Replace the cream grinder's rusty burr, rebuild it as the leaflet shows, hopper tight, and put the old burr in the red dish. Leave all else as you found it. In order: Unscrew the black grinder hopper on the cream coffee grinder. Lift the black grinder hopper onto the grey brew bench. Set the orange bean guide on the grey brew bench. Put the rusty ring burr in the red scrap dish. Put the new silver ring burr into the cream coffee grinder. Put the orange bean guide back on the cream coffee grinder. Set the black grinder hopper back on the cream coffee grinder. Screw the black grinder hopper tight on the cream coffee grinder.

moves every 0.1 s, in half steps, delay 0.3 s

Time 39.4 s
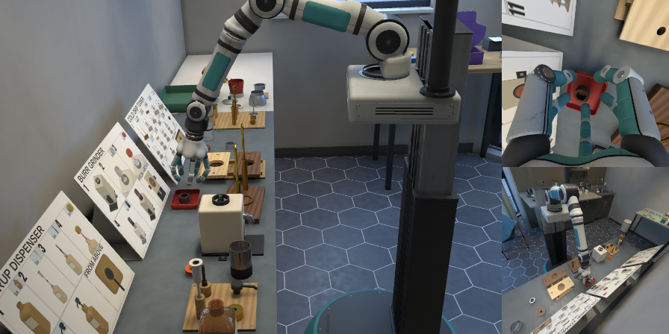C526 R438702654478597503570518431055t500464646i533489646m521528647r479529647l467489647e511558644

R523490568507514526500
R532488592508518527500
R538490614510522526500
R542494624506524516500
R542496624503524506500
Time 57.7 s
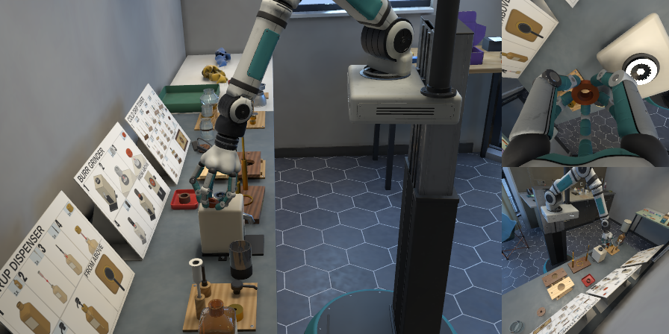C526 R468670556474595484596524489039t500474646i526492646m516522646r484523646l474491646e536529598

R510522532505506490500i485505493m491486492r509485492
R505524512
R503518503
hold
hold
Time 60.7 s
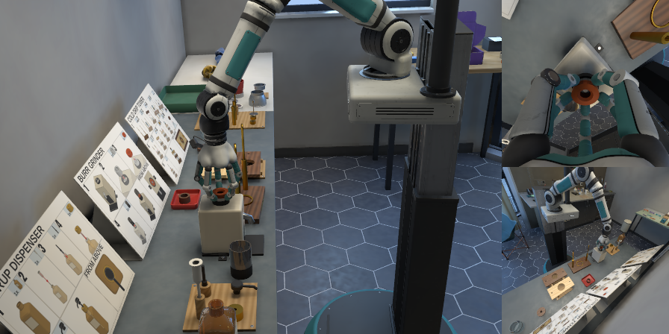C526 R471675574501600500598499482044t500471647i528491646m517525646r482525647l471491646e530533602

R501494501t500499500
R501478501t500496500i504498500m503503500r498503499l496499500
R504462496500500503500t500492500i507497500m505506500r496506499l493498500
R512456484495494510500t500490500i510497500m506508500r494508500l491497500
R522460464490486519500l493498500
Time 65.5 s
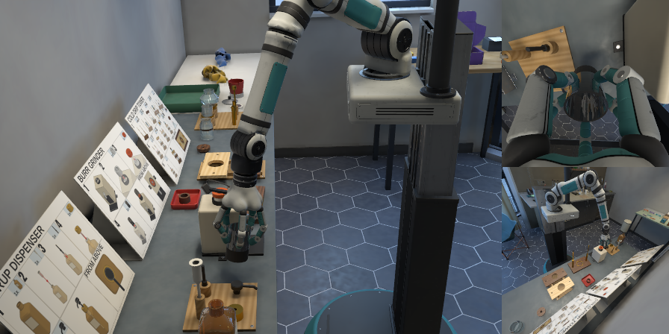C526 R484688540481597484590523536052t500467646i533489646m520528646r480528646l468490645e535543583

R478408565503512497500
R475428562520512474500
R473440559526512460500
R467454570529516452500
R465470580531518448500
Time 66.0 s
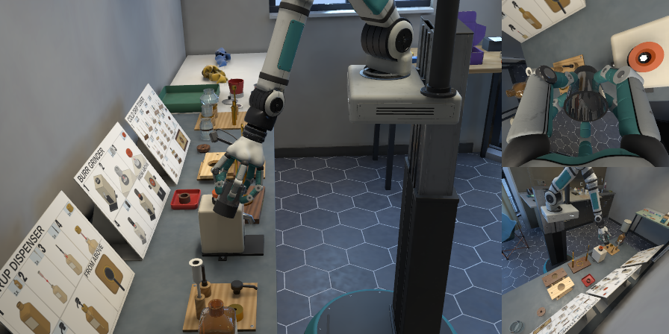C526 R480663552462589473586544524052t500467646i533489646m520528646r480528646l468489645e546521598

R469490576525516459500
R478508560515512475500
R490522536508508488500
R498528515
R503530503t500516493m487480490r514480489l522509490
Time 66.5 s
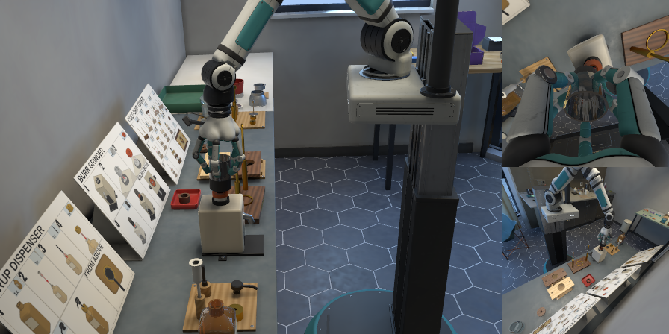C526 R473656571497600498599503517052t500467646i533489646m520528646r480528646l468489645e541521605

R504528502
R503516503
hold
R501498501
hold
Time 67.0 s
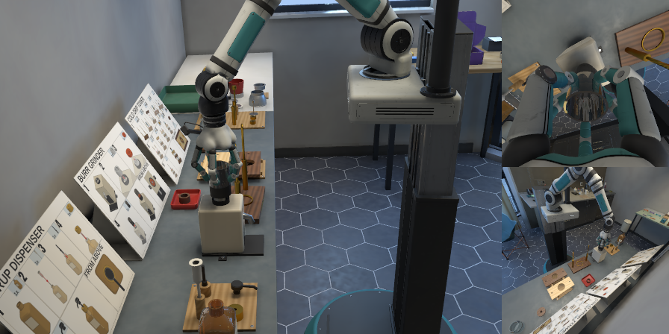C526 R472663574500600500599500514052t500467646i533489646m520528646r480528646l468490645e536526604

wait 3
R503502500
R503508500
R501510501
R501508501
R503508503
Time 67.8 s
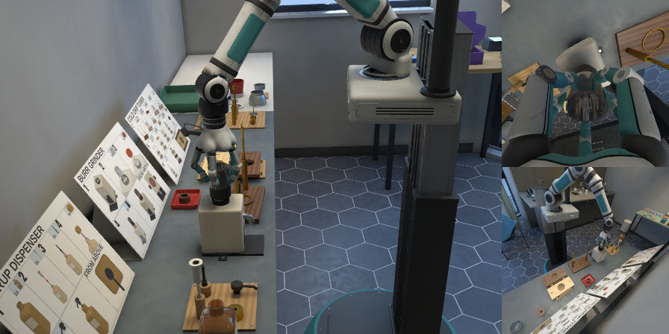C526 R472664574500600500599500514052t500467646i533489646m520528646r480528646l468490645e535527604

R504510502
R501510501
R501508501
R503498503
Rm487480489r513479488
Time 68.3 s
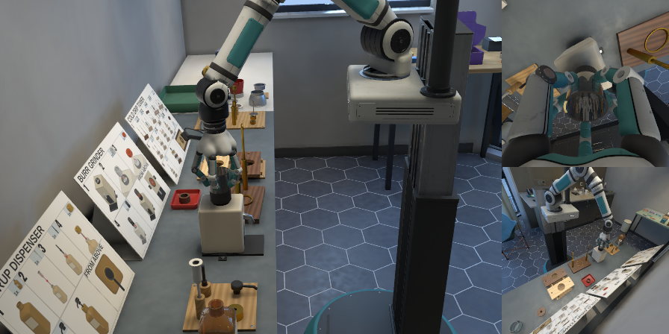C526 R472667574500600500599500514052t500467646i533489646m520528646r480528646l468490645e533529603

hold
hold
hold
hold
R503498503500516500500
R503500503500536500500
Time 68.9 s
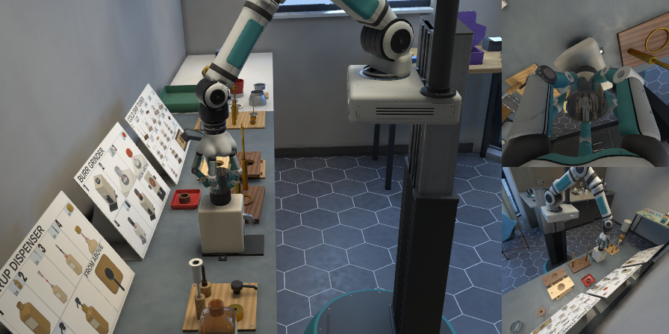C526 R471667574500600500599500514052t500467646i533489646m520528645r480528646l468490645e533529603

R501500501500566500500i477509489r513478488l523509489
R501500501500590500500
R504500502500604500500
R504500502500606500500
R503500500500606500500
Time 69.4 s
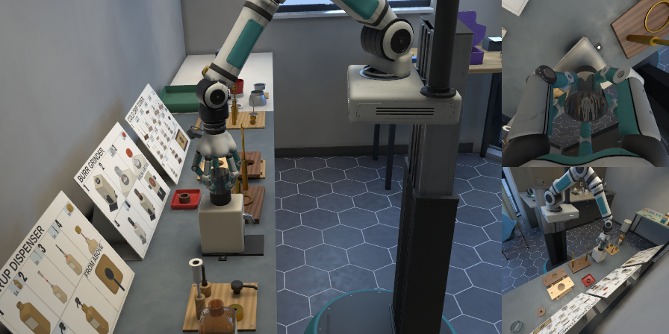C526 R471667574500600500598500479052t500467646i533489646m520528645r480528646l468490645e533529603

R503500500500606500500
R503500500500606500500
R503500500500606500500
R503500500500606500500
R503500500500606500500
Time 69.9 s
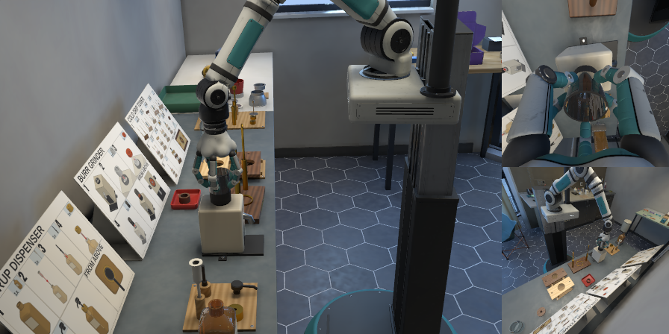C526 R471667574500600500536500407051t500467646i533489646m520528645r480527646l468490645e533529603

R503500500500606500500
R503500500499606501500
R503500500499606501500
R501500501500606500500
R500500500500604500500
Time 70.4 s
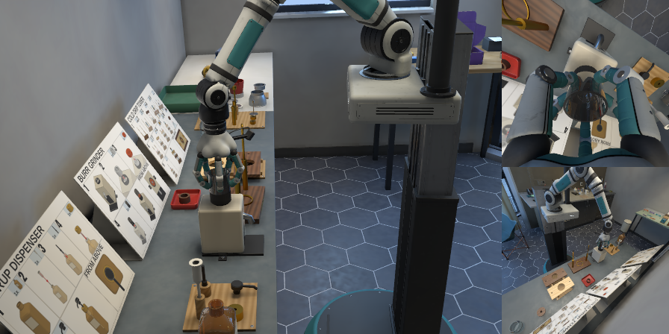C526 R472668574500600501451501413051t500467646i533489646m520528645r480527646l468490645e533529603

R501500499499604501500
R501500501499606501500
R501500501499606501500t500517493i476509489m487479489r514478488l524510488
R500500500500606500500
R500500500500606500500
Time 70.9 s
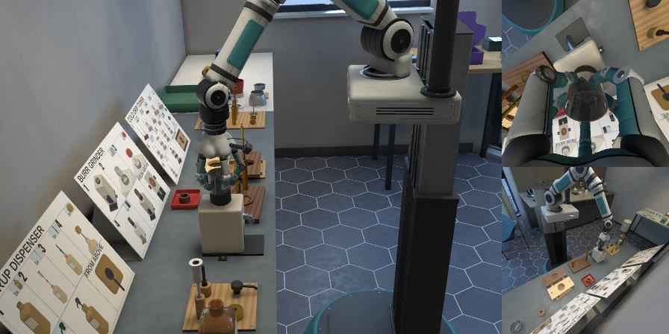C526 R472668574500600500400500502051t500467646i533489646m520528645r480527646l468489645e533529603

R501500501499606501500
R501500501499606501500
R501500501500606500500
R501500501501606501500
R501500501501604501500
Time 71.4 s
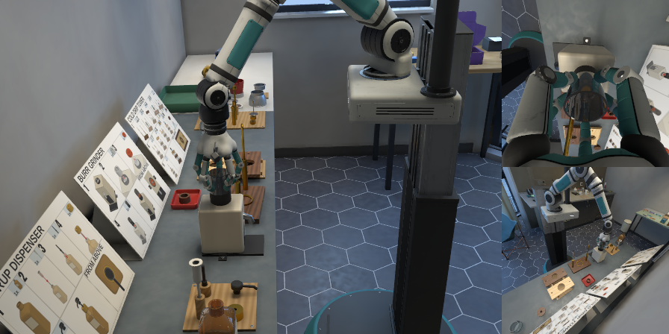C526 R472668574500600500439500579051t500467646i533489646m520528645r480527646l468490645e533529603

R501500501499604501500
R501500501499606501500
R501500501500590500500
R501498501500564500500
R501498501500536500500
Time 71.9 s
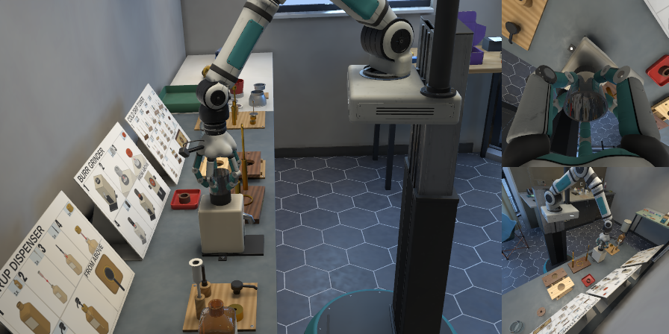C526 R472668574500600500541500591051t500467646i533489646m520528645r480527646l468490645e533529603

hold
hold
Rt500515494i479508490m488482491r512480490l521509490
Rt500507498i490504497m495491497r506491497l510504497
Rt500499500i500500501m500499500r500500501l500500501
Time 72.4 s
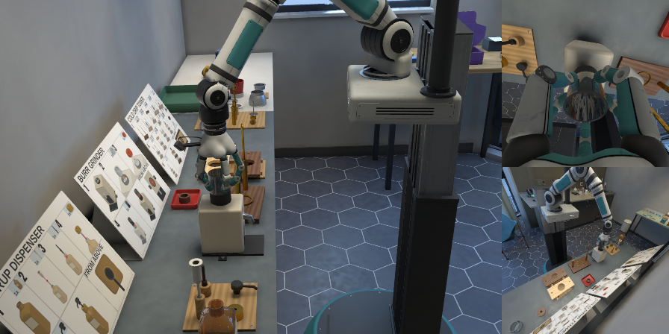C526 R472668574500600500574500567051t500467646i533489646m520528645r480527646l468490645e533529603

Ri501500500m501500500r500501500l499500500
R501500501500498500500r500500499
R503500503500494500500t500500499i500500499m500500499r500500499l500500499
R503498503501476501500t500498500i501499500m501501500r499501500l499500500
R503498503501456501500t500494500i505498500m503504500r497504500l495499500
R504498502500428500500t500494500m504504500r497505500l494499500
R504498502500408500500t500496500m503503500r498503500l494499500
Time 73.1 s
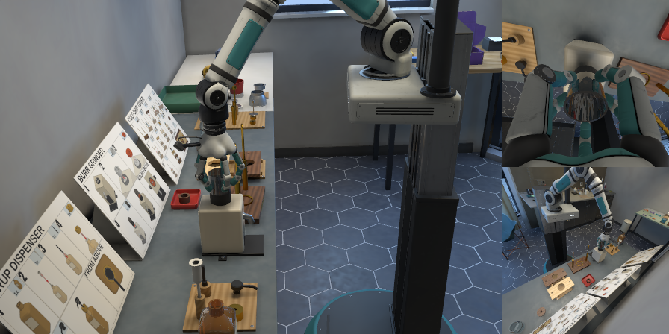C526 R472668574500600500572500569056t500465646i535489646m521530646r479529646l466489646e533529603

R503498503500398500500t500498501m501501501l497499501
R503498503500396500500i501500501
R503498503500396500500
R501496501500396500500l501500500
R501496501500396500500
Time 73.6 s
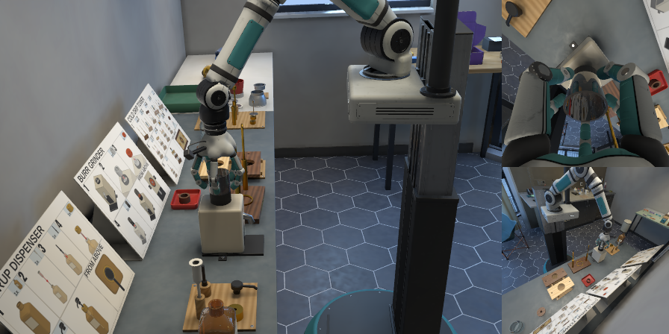C526 R472668574500600500502500600067t500458646i540487646m524534646r476534646l459487647e533529603

R504498502499398499500
R504498502500398500500
R501498501500396500500
R501496501500396500500
R503498503500396500500
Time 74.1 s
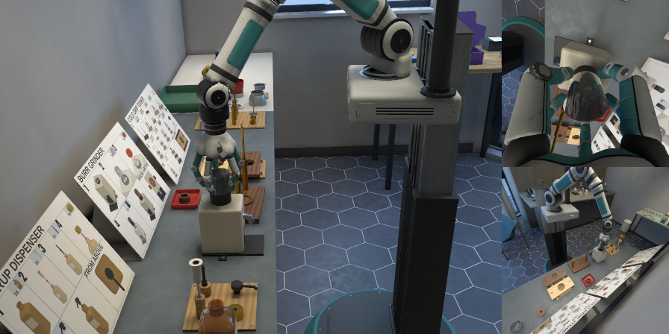C526 R472668574500600500419500559067t500458647i540487647m524534647r476534646l460487647e533529603

R503498503500396500500
R503498503500396500500
R501496501500396500500
R503496500500396500500
R503498500500398500500
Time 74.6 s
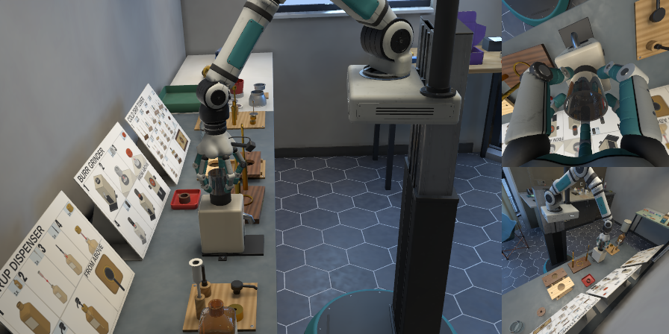C526 R472668574500600500406500466067t500458647i540487647m524534647r476534646l460487647e533529603

R503498503500398500500
R503498503500396500500
R501498501500396500500
R503498500500396500500
R503496500499400501500
